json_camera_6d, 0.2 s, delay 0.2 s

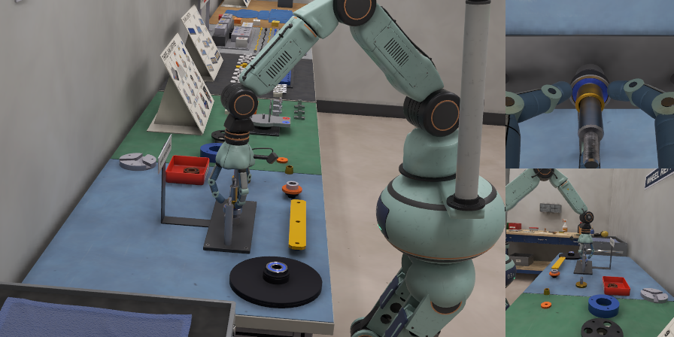R -49 75 1801, -7 93 35, -55 26 -80, 40, tips 0 -28 146, 25 14 146, -24 14 146. Base. Camera 1648, 6 -93 -36
{"arm": {"position": [-0.049, 0.075, 1.801], "rotation": [0.835, 0.245, -0.493, -0.546, 0.260, -0.796], "gripper": 0.040, "thumb": [0.000, -0.028, 0.146], "index": [0.025, 0.014, 0.146], "middle": [-0.024, 0.014, 0.146]}, "base": [0.000, 0.000, 0.000]}

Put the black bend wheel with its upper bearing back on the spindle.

{"arm": {"position": [-0.045, 0.030, 1.784], "rotation": [0.835, 0.245, -0.493, -0.546, 0.260, -0.796], "gripper": 0.053, "thumb": [0.000, -0.037, 0.146], "index": [0.033, 0.019, 0.147], "middle": [-0.032, 0.018, 0.146]}, "base": [0.000, 0.000, 0.000]}
